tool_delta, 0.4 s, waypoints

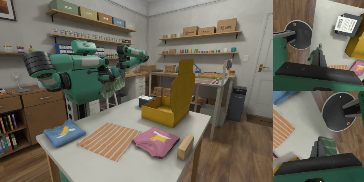R -232 231 888, 0 100 0, -55 0 83, 2. L -111 146 1046, -1 100 0, 78 0 -62, 2. Base. Camera 401, 0 25 97, 100 0 0

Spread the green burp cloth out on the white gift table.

R493477541500500500503 L500523540500500500498 B500500500
